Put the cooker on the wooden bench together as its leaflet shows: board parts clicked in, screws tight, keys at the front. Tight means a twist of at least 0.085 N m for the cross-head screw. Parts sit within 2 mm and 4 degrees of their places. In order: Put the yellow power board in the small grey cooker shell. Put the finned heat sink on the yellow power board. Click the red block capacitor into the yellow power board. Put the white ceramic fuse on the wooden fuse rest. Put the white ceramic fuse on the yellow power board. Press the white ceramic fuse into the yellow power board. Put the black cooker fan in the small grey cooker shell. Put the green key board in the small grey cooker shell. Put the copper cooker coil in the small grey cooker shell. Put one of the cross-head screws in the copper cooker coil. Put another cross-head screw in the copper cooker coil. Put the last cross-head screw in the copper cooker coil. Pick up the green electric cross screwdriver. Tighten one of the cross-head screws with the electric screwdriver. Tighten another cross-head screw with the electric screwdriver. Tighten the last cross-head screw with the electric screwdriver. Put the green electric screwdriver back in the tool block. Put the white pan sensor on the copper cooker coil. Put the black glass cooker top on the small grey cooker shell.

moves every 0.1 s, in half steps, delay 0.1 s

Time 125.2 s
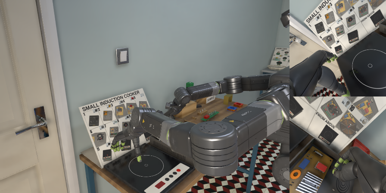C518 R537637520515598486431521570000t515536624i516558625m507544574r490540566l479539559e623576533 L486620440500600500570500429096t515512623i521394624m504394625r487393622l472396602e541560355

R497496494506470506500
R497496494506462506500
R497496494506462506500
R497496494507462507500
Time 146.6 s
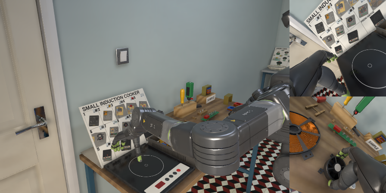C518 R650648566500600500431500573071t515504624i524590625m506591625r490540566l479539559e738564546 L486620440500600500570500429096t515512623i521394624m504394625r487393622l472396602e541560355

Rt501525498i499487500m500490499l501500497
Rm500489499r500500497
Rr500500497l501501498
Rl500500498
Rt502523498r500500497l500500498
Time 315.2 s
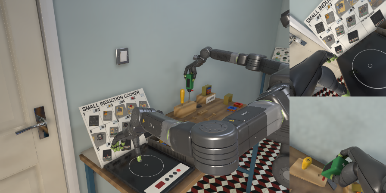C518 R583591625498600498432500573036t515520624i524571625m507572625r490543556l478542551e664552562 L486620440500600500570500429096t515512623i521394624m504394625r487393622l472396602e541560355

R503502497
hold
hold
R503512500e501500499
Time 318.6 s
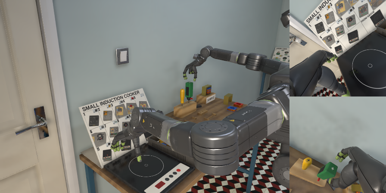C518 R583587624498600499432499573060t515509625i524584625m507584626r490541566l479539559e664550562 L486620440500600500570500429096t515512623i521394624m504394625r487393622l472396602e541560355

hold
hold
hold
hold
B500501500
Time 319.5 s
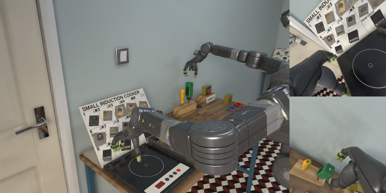C518 R584584622498600498432500573060t515509625i524584625m507584626r490540566l479539560e663547554 L485619438500600500569500428096t515512623i521394624m504394625r487393622l472396602e538560348

R497488486 B470550489
B469552488
B472548489
B477540491
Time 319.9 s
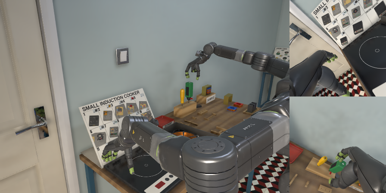C518 R583581601498600499434499575060t515509625i524584625m507584626r490540566l479539560e661547536 L479620420500600500568500426096t515512623i521394624m504394625r487393622l472396602e531560333

B484529494
B492514496
hold
hold
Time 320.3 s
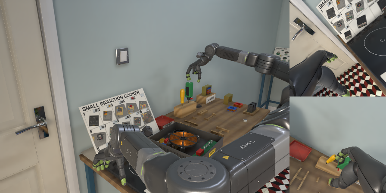C518 R581582588498600499436499577060t515509625i524584625m507584626r490540566l479539560e658547522 L474620409500600501566501425096t515512623i521394624m504394625r487393622l472396602e525560322

hold
hold
hold
hold
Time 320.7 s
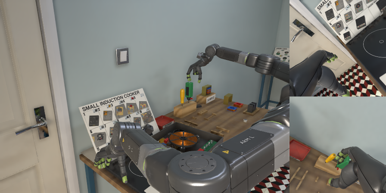C518 R582583590497600498436500577060t515509625i524584625m507584626r490540566l479539560e658547522 L475620411500600500566500425096t515512623i521394624m504394625r487393622l472396602e525560322

hold
hold
hold
hold
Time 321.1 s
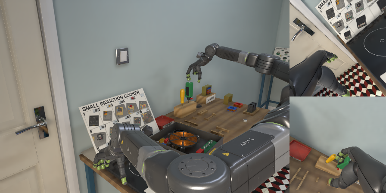C518 R582582589498600499436500577060t515509625i524584625m507584626r490540566l479539560e658547522 L475620410500600500566500425096t515512623i521394624m504394625r487393622l472396602e525560322

R511484497
R525474494t500502500i500499500m500499500
R555496492500498500500t500504500i500498500m500497500
R578532489500496500500t500502500m500498500
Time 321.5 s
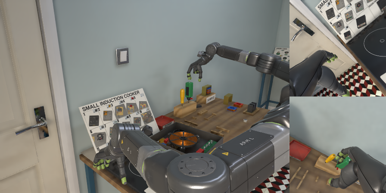C518 R584580589498600499436499577059t515509625i524584625m507584626r490540566l479539560e661546522 L475620411500600500566500425096t515512623i521394624m504394625r487393622l472396602e525560322

R595554488500496500500t500504500i500498500m500497500
R596556487500494500500t500509499i500495500m500495499r500500497l500500498
R592554485t500501500i500499500m500499500r500499500l500501500
R592552485499494499500t500506499i500496499m500496499r500500499l500501499
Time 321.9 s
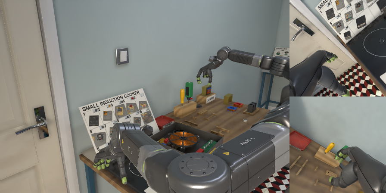C518 R601589587498600499433499575051t516515624i524581625m507580625r490540565l479539559e681551524 L475620411500600500566500425096t515512623i521394624m504394625r487393622l472396602e525560322

R593552484t499498500i500499500m500501500r500500502l500500501e592518480
R593554484500496500500t499500500i500498500m500499500e586514477 L501498499
R593556484500496500500r500500501
R592554485500494500500t500501500i500498500m500498500
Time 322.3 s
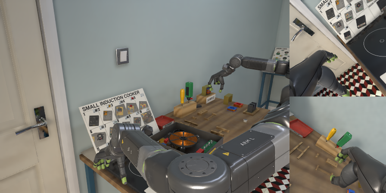C518 R619600584498600500431499572047t515517624i524578625m507578625r490540566l479539559e700556521 L475620411500600500566500425096t515512623i521394624m504394625r487393622l472396602e525560322

R593554484499494499500t500504500
R592552485t500502500i500498500m500498500
R592554485500496500500t500504500i500498500m500498500
R590554487500494500500t501509498i500495499m500495499r500500497l500500498
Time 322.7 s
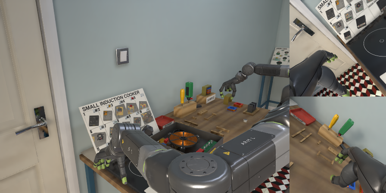C518 R641613581499600499429500570042t515519624i524576625m507576625r490540566l479539560e719560513 L475620411500600500566500425096t515512623i521394624m504394625r487393622l472396602e525560322

R592554485501494499500t500501500i500499500m500499500r499500500l501500500
R592554485501496499500t500505500i500497500m500497500r500500499l500500499
R586556486500496500500t499497501i500499501m500499501r500500502l500500501
R579556487499496499500t500503500i500498500m500498500r500501500
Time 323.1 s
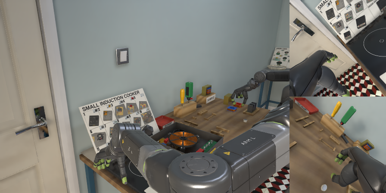C518 R657623579500600501426499567036t515523624i524574625m507574625r490540565l479539559e727560507 L475620411500600500566500425096t515512623i521394624m504394625r487393622l472396602e525560322

R552556492t500497500i501500500m500500501r500500501
R523552497i500501500
R504532499i500501500
R500512500m500500499
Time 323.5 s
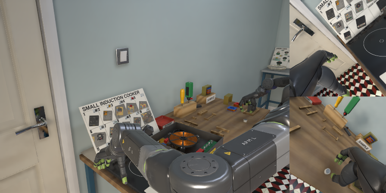C518 R669634577500600500425500566035t515522624i524572625m507573626r490540566l478539559e731561504 L475620410500600500566500425096t515512623i521394624m504394625r487393622l472396602e525560322

Rm500500499
hold
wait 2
R497498500
R494500500
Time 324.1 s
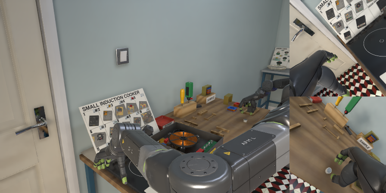C518 R669636577500600500425500566036t515521624i524573625m507573625r490540566l478539559e730561504 L475620411500600500566500425096t515512623i521394624m504394625r487393622l472396602e525560322

R494500500
hold
hold
R500514500
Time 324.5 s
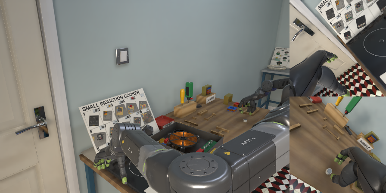C518 R668636577500600500425500566036t515521624i524573625m507573625r490540566l478539559e730561504 L475620411500600500566500425096t515512623i521394624m504394625r487393622l472396602e525560322

R501530501
R501542501
R500544503501498501500
R501540501
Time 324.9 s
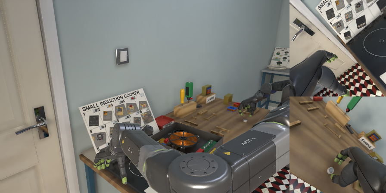C518 R668643578500600500425500566036t515521624i524573625m507573625r490540566l478539559e728563506 L475620411500600500566500425096t515512623i521394624m504394625r487393622l472396602e525560322

R500532500
R500518500
hold
hold
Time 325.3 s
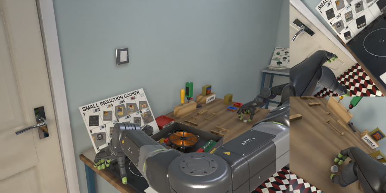C518 R668649578500600500424499565036t515521624i524573625m507573625r490540566l478539559e727565507 L475620411500600500566500425096t515512623i521394624m504394625r487393622l472396602e525560322

hold
Rt500504500i500495500m500496500
hold
Ri500495500m500496500
Rt500503500i500495500m500495500
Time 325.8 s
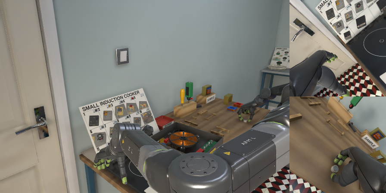C518 R668649578500600500424499565030t515524624i524569625m507570625r490540566l478539559e727565507 L475620411500600500566500425096t515512623i521394624m504394625r487393622l472396602e525560322

Rt500503500i500495500
Rt500503500i500495500m500495500
Rt500503500i500495500m500495500
Rt500503500i500495500m500495500
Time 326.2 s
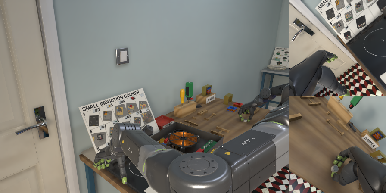C518 R668649578500600500424499565021t515527624i524563625m506564625r490540566l478539559e727565507 L475620411500600500566500425096t515512623i521394624m504394625r487393622l472396602e525560322

Rt500504500i500495500m500495500
Rt500499500i500499500m500495500
Rt500501500i499498500m500499500
Rt500506499i499497499m500499499r500500499
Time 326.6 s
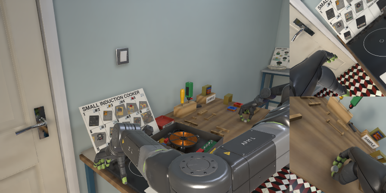C518 R668649578500600500424499565017t515528625i524560626m507559626r490540566l478539559e727565507 L475620411500600500566500425096t515512623i521394624m504394625r487393622l472396602e525560322

Rt501510498i499496499m500499499r500500497l501500497
Rt501508498
Ri500495499m500497499r500500497
Rt501507498r500500497l500500498
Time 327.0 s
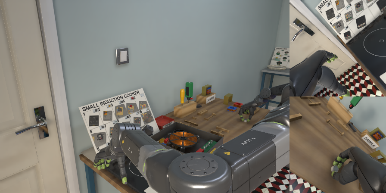C518 R668649578500600500424499565015t515529624i524560626m507560625r490540564l479539557e727565507 L475620411500600500566500425096t515512623i521394624m504394625r487393622l472396602e525560322

Rl500500498
Ri499495498r500500497l500501498
Rt501508498m499496498r500501498l501501498
Rr500501498
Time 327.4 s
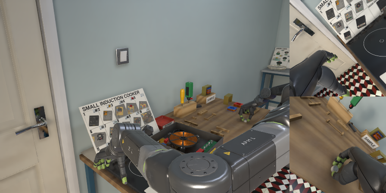C518 R668649578500600500424499565015t515529624i525559626m507559625r490540560l479540555e727565507 L475620411500600500566500425096t515512623i521394624m504394625r487393622l472396602e525560322

Rl500501498
Rm500497499r500501498
R500484500t501509498
R500462500l500501499
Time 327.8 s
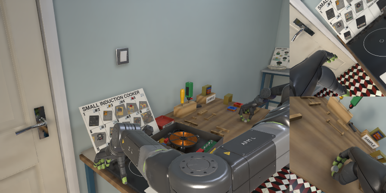C518 R668649578500600500424499565015t515529624i524559626m506559625r490541558l479541553e727565507 L475620411500600500566500425096t515512623i521394624m504394625r487393622l472396602e525560322

R497432497r499501499
R491410495i498495498
R474412484t501509498
R446432467m500496498r500501499
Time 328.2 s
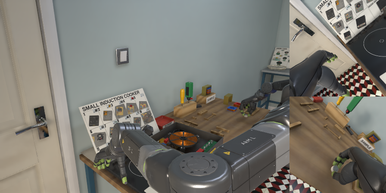C518 R668637577500600501424499565015t515529624i524559626m506559625r490542557l478542552e730561504 L475620411500600500566500425096t515512623i521394624m504394625r487393622l472396602e525560322

R420460453l500500499
R408484448
R406496445
R404498444e472500526
